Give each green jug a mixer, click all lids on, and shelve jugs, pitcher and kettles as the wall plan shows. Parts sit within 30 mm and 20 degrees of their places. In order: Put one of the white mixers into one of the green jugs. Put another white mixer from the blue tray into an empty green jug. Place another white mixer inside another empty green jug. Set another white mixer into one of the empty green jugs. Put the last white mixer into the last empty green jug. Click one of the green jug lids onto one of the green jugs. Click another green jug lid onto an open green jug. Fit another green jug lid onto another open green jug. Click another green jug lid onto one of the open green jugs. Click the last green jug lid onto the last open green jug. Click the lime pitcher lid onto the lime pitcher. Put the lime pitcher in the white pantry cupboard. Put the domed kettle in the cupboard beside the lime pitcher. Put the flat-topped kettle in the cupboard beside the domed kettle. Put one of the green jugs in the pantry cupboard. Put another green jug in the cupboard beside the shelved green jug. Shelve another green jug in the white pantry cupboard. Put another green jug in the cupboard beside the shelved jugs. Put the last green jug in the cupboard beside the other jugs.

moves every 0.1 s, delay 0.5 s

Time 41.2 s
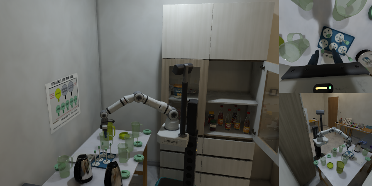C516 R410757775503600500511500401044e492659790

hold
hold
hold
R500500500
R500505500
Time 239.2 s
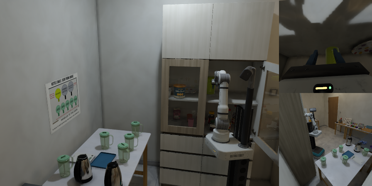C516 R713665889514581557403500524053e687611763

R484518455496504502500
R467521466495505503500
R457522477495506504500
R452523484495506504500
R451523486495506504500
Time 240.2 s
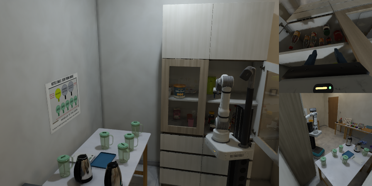C516 R705679846514585550406496533060e680608726

R451522488496508502500
R450523488497508501500
R450523488497508501500
R451523488497508500500
R451522488498509500500
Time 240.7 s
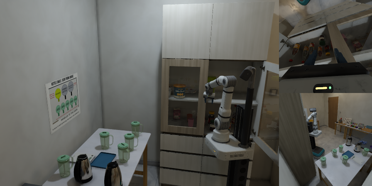C516 R677692838516590541411495546060e685608726

R451522487498509500500
R451523487499509499500
R452523487500509499500
R452523487500510499500
R455520488500509499500
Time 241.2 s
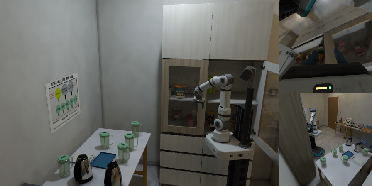C516 R654703832521592534418497557060e683608738

R460518489500508499500
R471514492500506500500
R482509495500504500500
R493503497
R498501499
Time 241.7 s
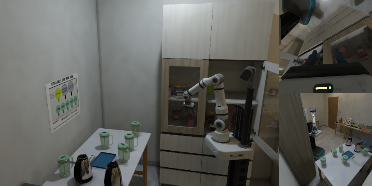C516 R627715825529591529430500572060e669609753

hold
hold
hold
B503500503
B508500508
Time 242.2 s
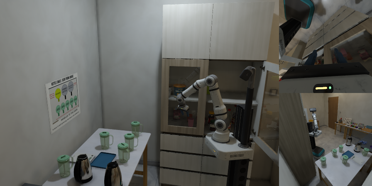C516 R616721821533591527436500577060e657613759

B514500516
B520501526
R499500499 B526501534
R499500499 B531501542
B536502550
B541503557
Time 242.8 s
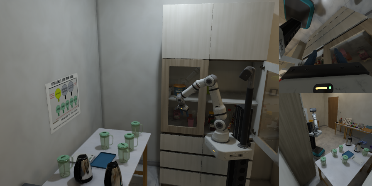C516 R614721821532591527436500577060e656613758

R499500499 B545503563
B549504566
B551505571
B553506573
B554507574
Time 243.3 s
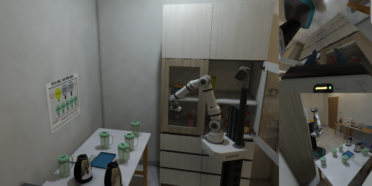C516 R592721810530591529429500571060e641613753

B556508573
B556509568
B554508564
B553510561
B552511552
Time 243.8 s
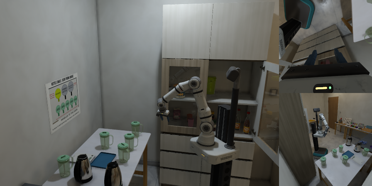C516 R555721784524591534417500556060e615613738

B549511547
B546511542
B543512536
B538512532
B532512528
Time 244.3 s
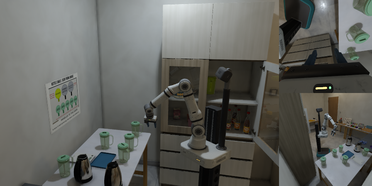C516 R520721746515591539407500536060e589613714

R501500503 B527513521
B521514515
R500500500 B515514509
B509515501
hold
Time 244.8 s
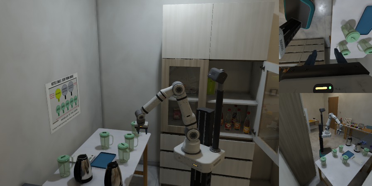C516 R499721714509591541402500521060e572613692

hold
R501499501
hold
hold
R499500499 B500500500
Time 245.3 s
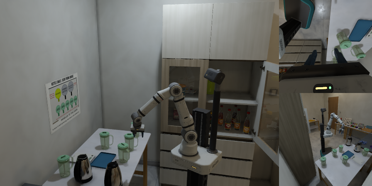C516 R492721701506591542401500514060e564613682

R496502496
R491505490500501500500
R483510482499502500500
R475514474499502500500
R468518467499502499500
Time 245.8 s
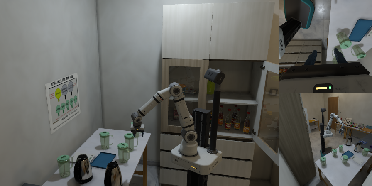C516 R492721701507591541401500515060e564613682

R465520463499503499500
R465520462499503500500
R465520462499503501500
R464520462499503501500
R464520462499503500500
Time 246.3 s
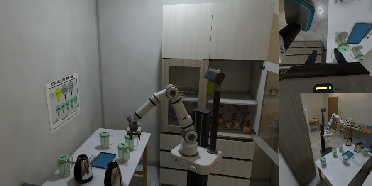C516 R483725692508591541402501517060e556616679

R464521462499503500500
R465521462499503501500
R466521461499503501500
R466521461499503501500
R465522461499503502500
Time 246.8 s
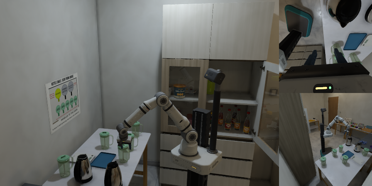C516 R465736673511592539403502523060e537628670

R466522462499503502500
R469522464499503502500
R474521469
R482516477499502501500
R489510486
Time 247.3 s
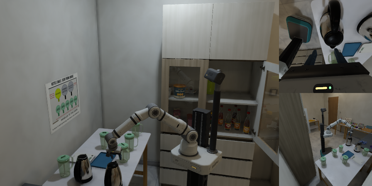C516 R447747653512592537404502528060e520647659

R495504494
hold
hold
hold
hold
